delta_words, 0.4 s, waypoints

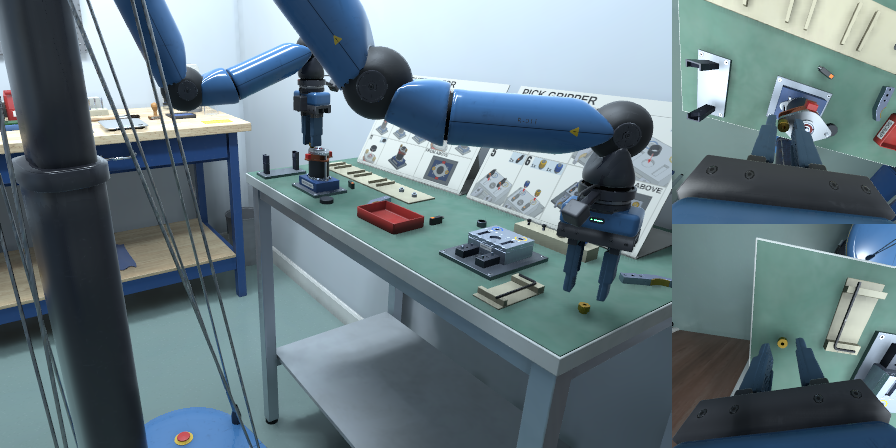R 365 336 644, 0 100 0, -79 0 62, 34. L -59 257 1278, 0 100 0, 63 0 -78, 23. Base. Camera 380, 0 36 93, 100 -1 0

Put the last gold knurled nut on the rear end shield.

R right 3 down 26 tipaway 0 L right 0 B500500500
